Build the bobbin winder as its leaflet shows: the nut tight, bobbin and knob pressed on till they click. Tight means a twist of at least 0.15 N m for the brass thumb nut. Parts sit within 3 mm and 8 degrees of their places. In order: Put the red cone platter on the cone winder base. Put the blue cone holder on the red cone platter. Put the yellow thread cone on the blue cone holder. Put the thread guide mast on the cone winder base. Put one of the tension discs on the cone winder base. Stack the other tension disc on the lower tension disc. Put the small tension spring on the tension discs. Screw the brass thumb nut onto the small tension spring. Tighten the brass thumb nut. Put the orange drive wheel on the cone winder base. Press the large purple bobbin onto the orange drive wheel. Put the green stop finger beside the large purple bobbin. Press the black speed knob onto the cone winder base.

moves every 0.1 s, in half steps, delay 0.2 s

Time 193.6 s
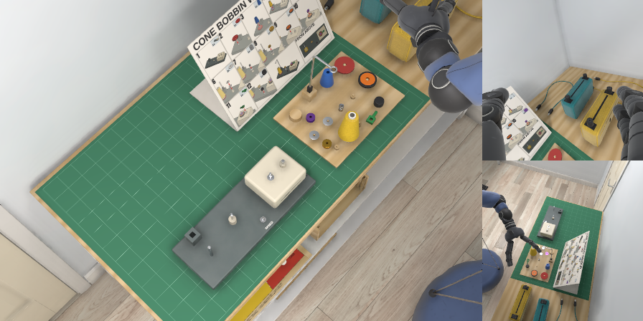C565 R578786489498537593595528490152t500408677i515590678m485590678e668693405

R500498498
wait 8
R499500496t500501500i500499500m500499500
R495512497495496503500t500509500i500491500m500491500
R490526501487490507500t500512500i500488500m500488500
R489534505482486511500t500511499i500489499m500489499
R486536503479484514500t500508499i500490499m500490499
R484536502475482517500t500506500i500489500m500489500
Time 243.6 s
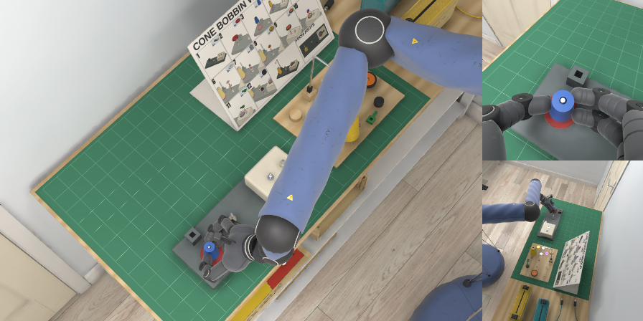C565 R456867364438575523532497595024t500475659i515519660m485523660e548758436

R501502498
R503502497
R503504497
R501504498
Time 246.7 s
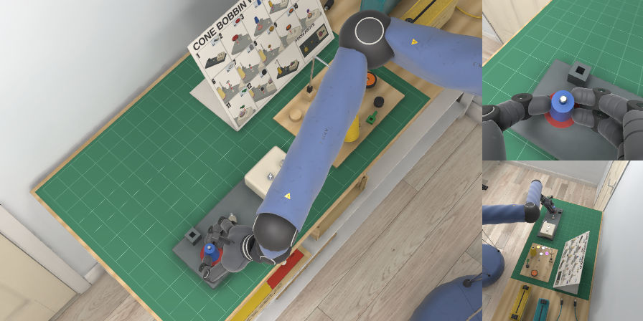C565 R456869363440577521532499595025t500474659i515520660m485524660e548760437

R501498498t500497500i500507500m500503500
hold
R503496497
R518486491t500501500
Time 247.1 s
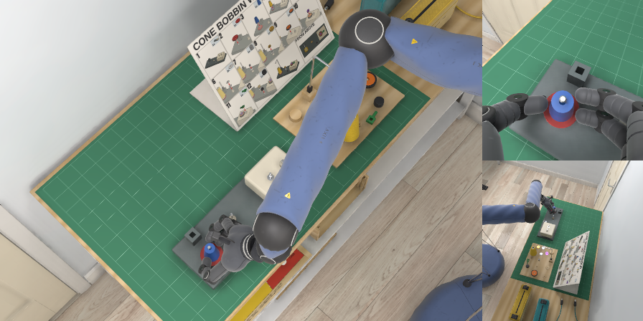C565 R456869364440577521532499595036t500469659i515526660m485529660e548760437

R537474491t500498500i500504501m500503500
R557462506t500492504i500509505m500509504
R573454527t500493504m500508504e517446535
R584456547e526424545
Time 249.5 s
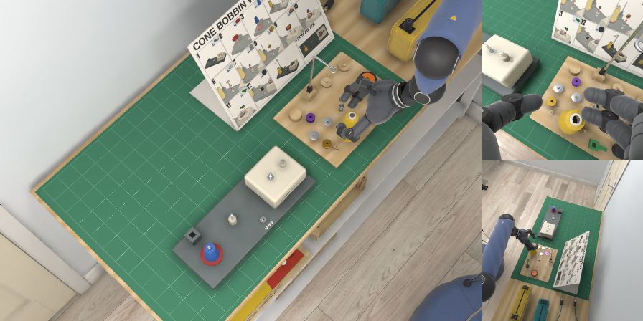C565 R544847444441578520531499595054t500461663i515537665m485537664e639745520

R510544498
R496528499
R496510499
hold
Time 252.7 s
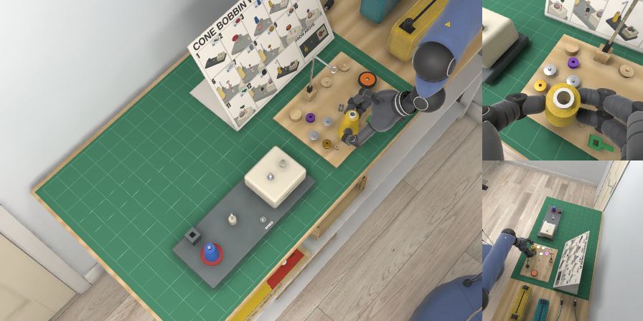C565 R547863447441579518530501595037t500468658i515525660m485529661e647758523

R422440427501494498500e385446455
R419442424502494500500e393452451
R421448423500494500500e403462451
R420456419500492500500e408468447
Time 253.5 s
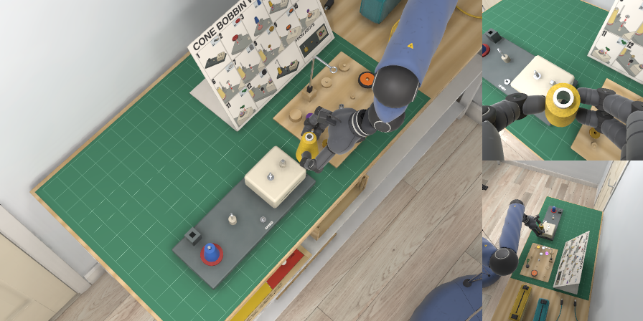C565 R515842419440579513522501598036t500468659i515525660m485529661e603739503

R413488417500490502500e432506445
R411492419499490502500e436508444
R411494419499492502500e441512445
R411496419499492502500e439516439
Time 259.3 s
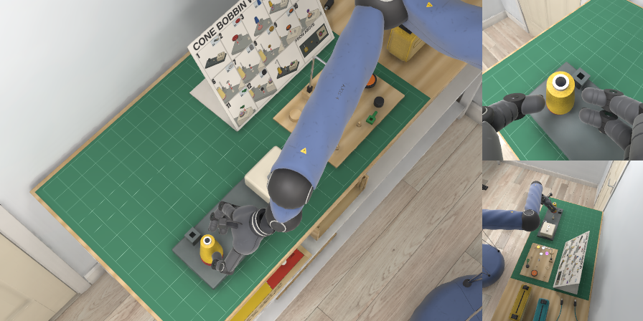C565 R462856366438579502505501600041t500468659i515532661m485532661e558751458

R567440586492514518500t500502499i500499499m500499499e580482595
R566444590495516520500t500504499i500498499m500498499e580482587
R567452592496518517500t500498500i500499500e578488579
R566458597498520515500t500500499i500497499m500496499e578492573
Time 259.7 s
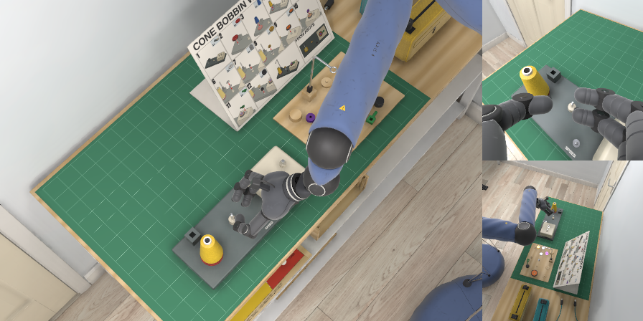C565 R477843382429571502512508599025t500476658i515524660m485523660e573746478

R565460601499522511500t500500501i500498501m500498501e578482565
R564466603499522504500t500502500i500499500m500499500
R562464604498522500500t500501501i500500501m500500501
R559464603495522497500
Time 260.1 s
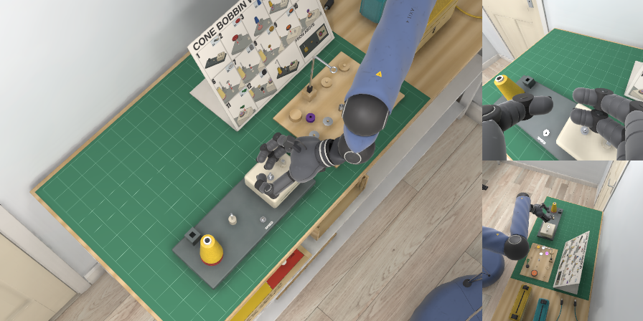C565 R491833404423562511524513596023t500476658i515522659m485521659e590743494

R557454603493522489500e587464548
R554446600492522477500e585450540
R550442592489520464500e578446530
R549446589483520451500e570450523
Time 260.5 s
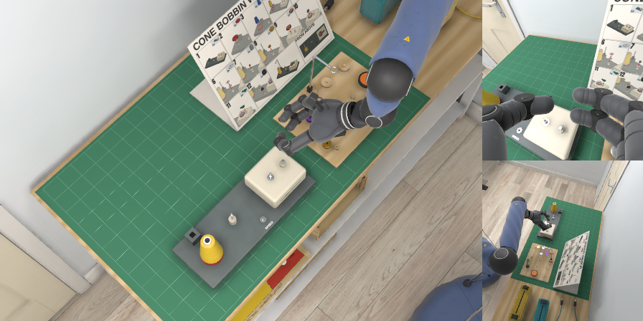C565 R503826427426565519538516591022t500477659i515522660m485521660e608737505

R549460593479520443500e561462520
R548476599476518440500e550452508
R549494603474516439500e538430494
R547506602475516442500e520416480
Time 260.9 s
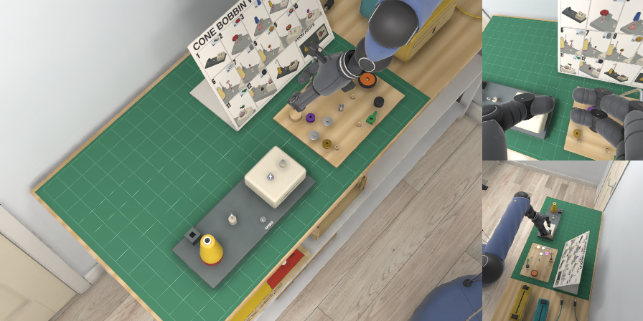C565 R515816446453586518555512583022t500477659i515522660m485521660e624727511

R542514590480514454500e507434480
R534520576485510467500e499474490
R523524550491506480500e496504499
R512524524495504489500
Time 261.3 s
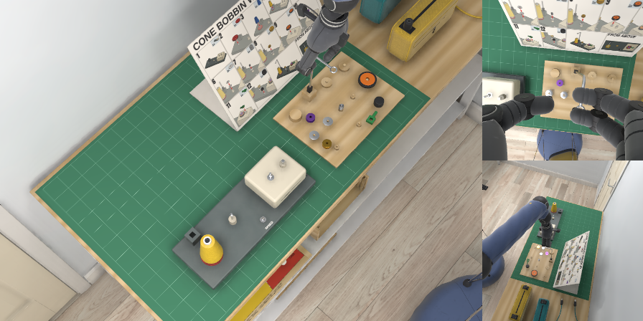C565 R526818467490599504566503575022t500477659i515522660m485521660e630712509

R503514505
hold
hold
R503496497
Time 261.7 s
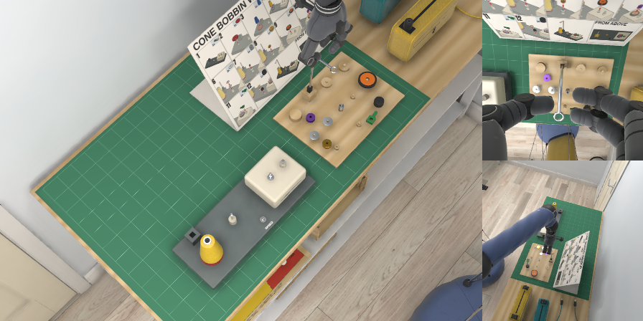C565 R529823475500600499569501573022t500477659i515522660m485521660e629713509

hold
hold
R500514494502500501500
R499528488505500503500t500504500i500495500m500495500
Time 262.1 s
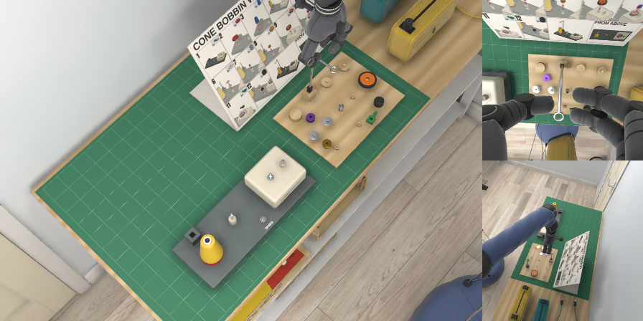C565 R529823475500600499569500573022t500477659i515522660m485521660e629713509

R499530490t500505500
R500522494i500495500m500495500
Rt500503500i500495500m500494500
R503502497t500503500i500495500m500495500
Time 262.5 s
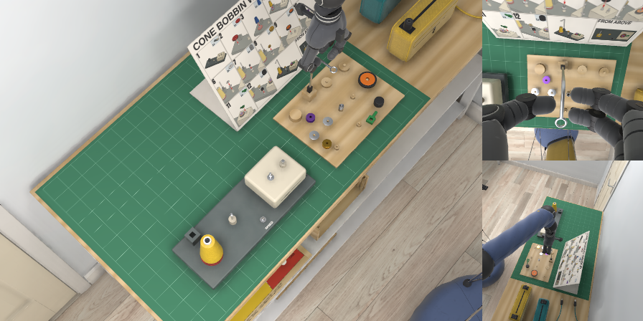C565 R529828473499600502569499573015t500481659i515518660m485518660e628715509

Rt500503500i500495500m500494500
R501496498t500504500i500495500m500494500
Rt500504500i500495500
Rt500504500i500495500
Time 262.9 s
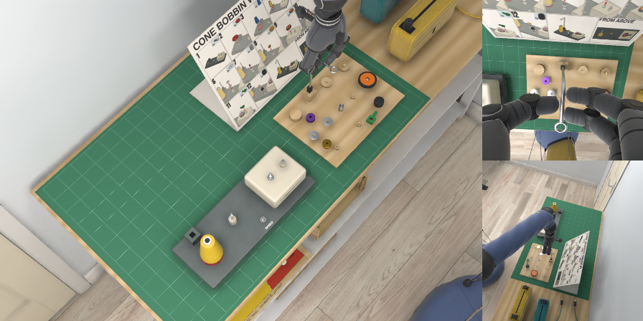C565 R529830473499600501569500573006t500484659i515513660m485512661e628716509

Rt500502498i500498498m500497498
hold
Rt500504497i500497498m500495497
Rt500503499
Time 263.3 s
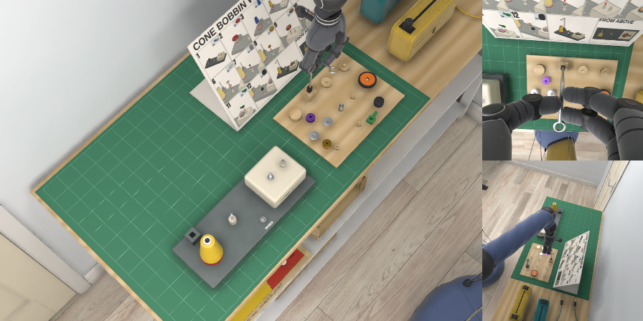C565 R529830473499600501569500573000t500487659i515509660m485509661e628716509

R501496498m500496499
R501478498
R499456494t500504498i500497499
R487438472500500502500e492470485
R472432447501500504500t500506497m500495498e475442465
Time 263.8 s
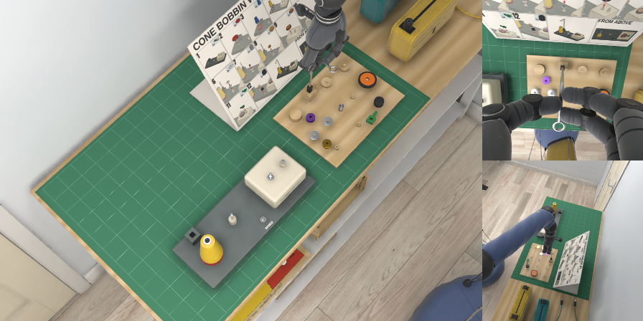C565 R529827474499600501569500573000t500487659i515508660m485507660e628716509

R455442421501500506500i500496498m500495497e458442455
R442456401500498508500t500507496m500494497e445462456
R438470394499498511500e440482460
R436476395499500513500t500508495i500494497m500493496e441488462
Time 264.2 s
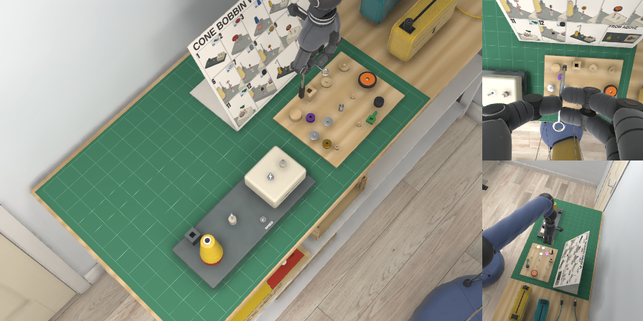C565 R521815461495600502568502573000t500487659i515508660m485507661e623705503

R437484392499500513500e438494460
R439490390498500515500e438498460
R440496387498500515500t500509494m500492495
R442498387498500517500
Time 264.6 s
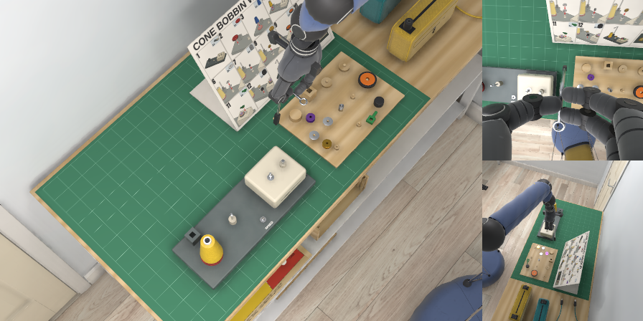C565 R507811438487599502568507573000t500487659i515508660m485507661e610700493

R444498386498500517500t500510493i500493496
R447490388498500517500e441498447
R445482388500500515500t500511493i500492496m500491495
R444482386500498515500
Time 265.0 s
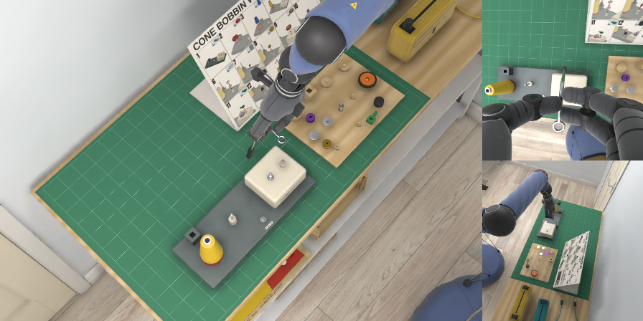C565 R493811415477597501567515573000t500487659i515508660m485507660e596700482

R442494387500498515500t500512492i500491495m500490494
R441506389498500515500e438512433
R444522395497500513500e437518431
R450534403499500513500t500513491i500490494m500489493e436534436
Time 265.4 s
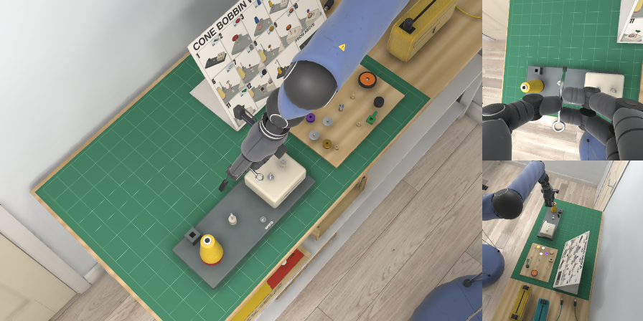C565 R481809391468595501565521573000t500487659i515508660m485507661e582699467

R459540420501500510500e443550453
R470540440500500508500e455550468
R483534467e471540485
R495526487e487526497
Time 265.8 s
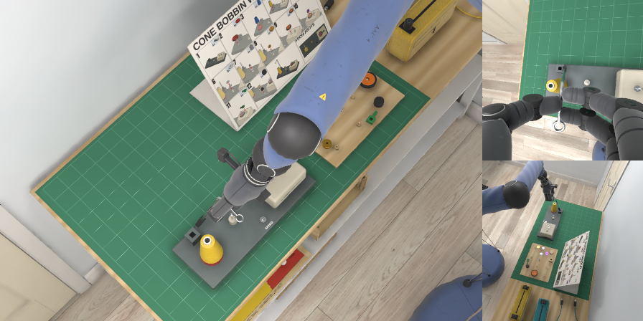C565 R470817372462592501563525573000t500487659i515508660m485507660e569704453

R501514498e495516503
R503504497e497510503
Re499506502
hold
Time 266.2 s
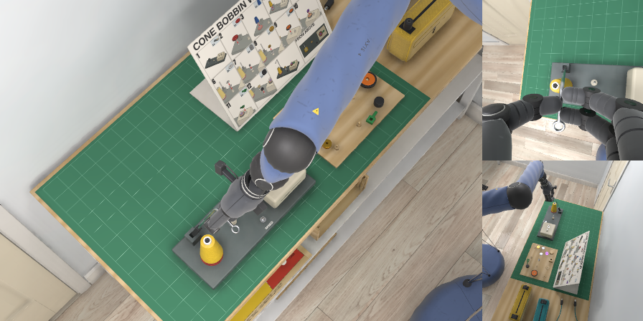C565 R468822369460592501563527573000t500487659i515508660m485507660e565709450

R501496498
R501492498
R501488498
R496490491501504504500
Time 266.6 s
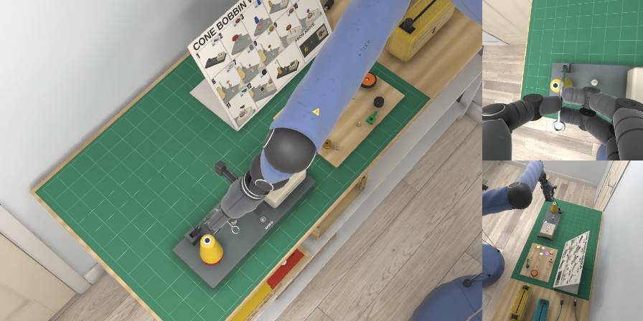C565 R468822369460592501563527573000t500487659i515508660m485507660e565709450

R492498485501508506500
R494500485
R498498492
hold
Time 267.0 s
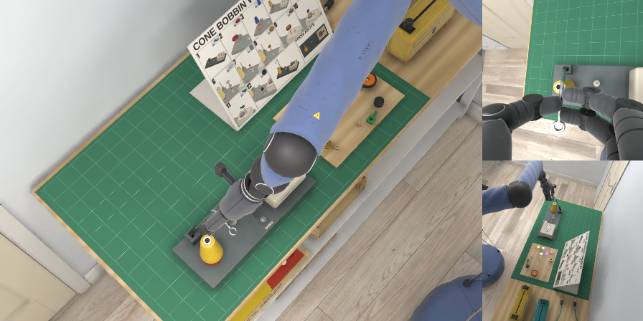C565 R467821367458591503565528571000t500487659i515508660m485507660e564709448

hold
R502500501
R501502504500498498500
R501504504
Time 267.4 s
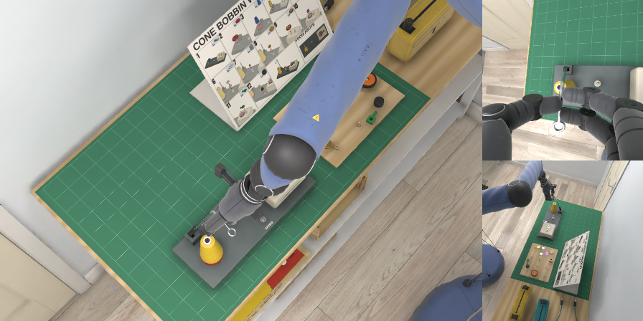C565 R467821367458591503565528571000t500487659i515508660m485507660e563709447

R502504500
R503502497
R505500497
R506500499
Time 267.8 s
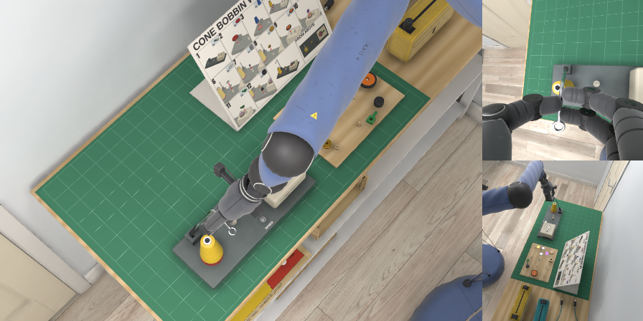C565 R467823368459591502564527571000t500487659i515508660m485507660e564710448

R508500498
R508500498
R508498498
hold
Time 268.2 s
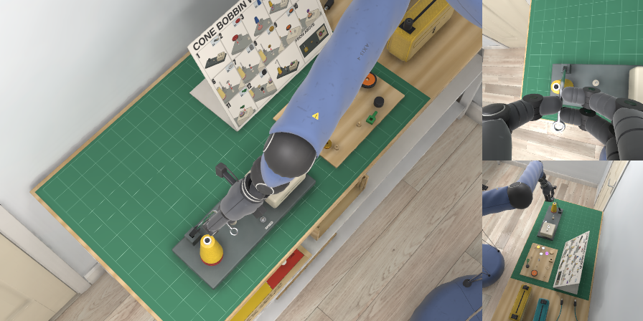C565 R468823368459591502564527571000t500487659i515508660m485507660e564710449

Rt500514490
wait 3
R491494498500500492500
R480492501498500484500
R469488500497500480500
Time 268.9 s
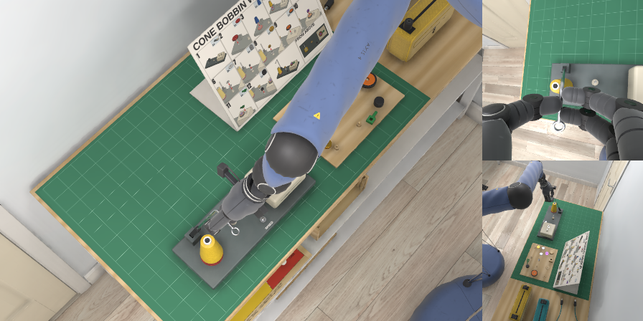C565 R468824368459591502564527571000t500487659i515508660m485507661e564710449

R461486502498500478500
R459486500500500477500
R457488501498500476500
R459490500498500478500
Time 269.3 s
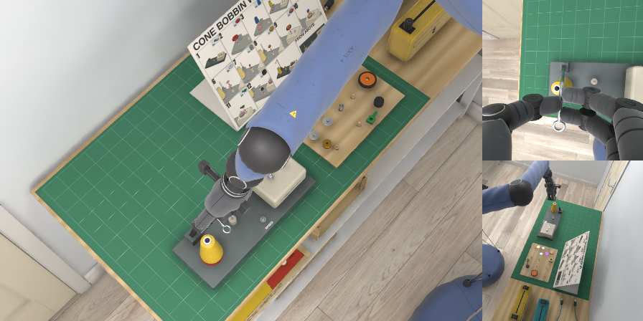C565 R462822369472596500568519571000t500487659i515508660m485507661e560711443

R459492502501500479500
R465494499501500481500e466514414
R470496497500500484500e472506416
R483496498e484502444
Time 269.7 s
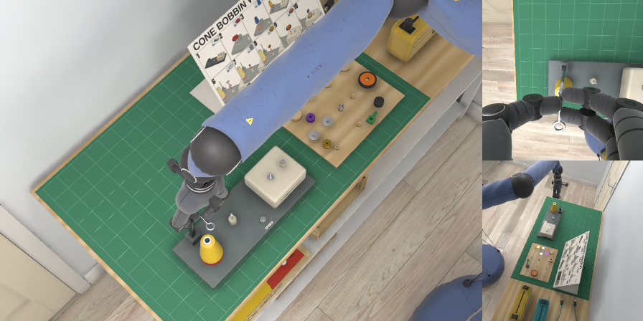C565 R454820370489599499570508571000t500487659i515508660m485507661e554713429

Re492504477
hold
hold
hold
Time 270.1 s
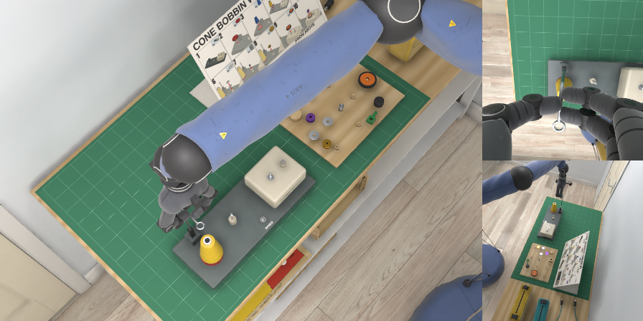C565 R449820370497600498570503571000t500487659i515508660m485507661e551712418

hold
R501498496
R501498496
hold
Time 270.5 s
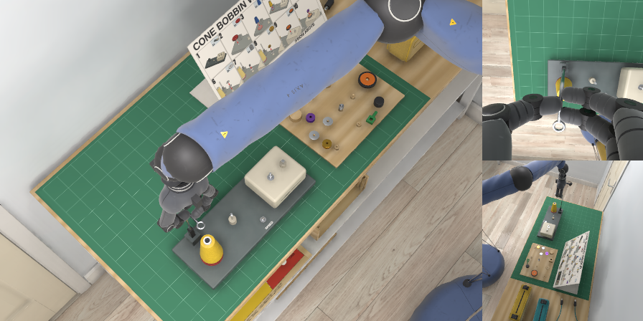C565 R449820370497600498570503571000t500487659i515508660m485507660e551712418

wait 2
R501502496500500500500
R501506498
R501508498
R501506498
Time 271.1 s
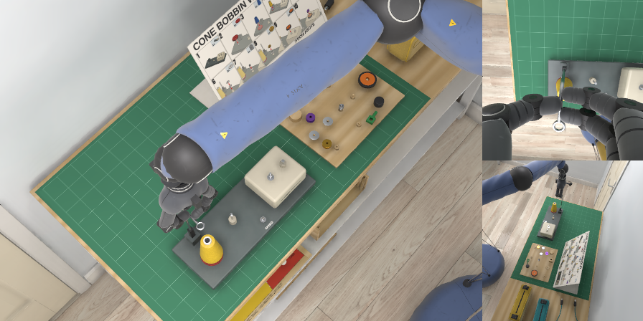C565 R449820370497600498570503571000t500487659i515508660m485507661e550713418

R501508498500500500500
R501508498
R501506498
R501506498500502500500
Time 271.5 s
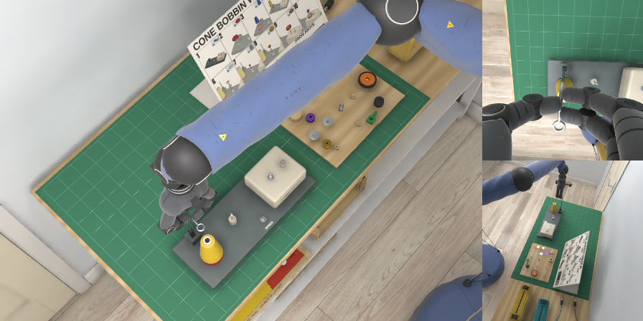C565 R449823370497600498570503571000t500487659i515508660m485507661e550714418

R503506497
R503504497500500500500
R501502498
R501502498
